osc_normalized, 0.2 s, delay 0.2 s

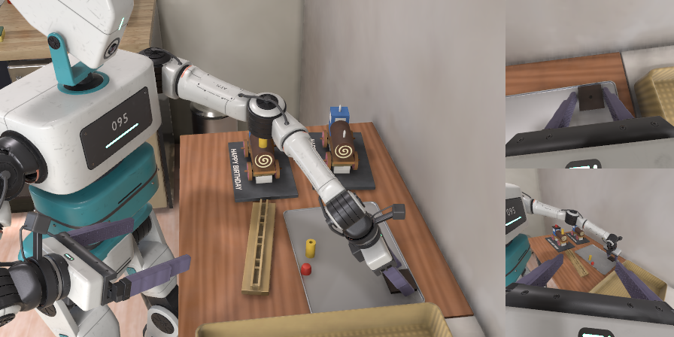R 400 -222 319, 21 91 -35, 98 -21 4, 128. L 727 179 21, 45 34 -83, 60 -80 0, 65. Base. Camera 846 -671 929, -40 69 -60, 87 49 -2

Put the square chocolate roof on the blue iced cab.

[0.000, 0.000, 0.000, 0.000, 0.000, 0.000, -1.00, -0.003, -0.002, 0.001, 0.000, 0.000, 0.000, 0.11, 0.000, 0.000, 0.000]
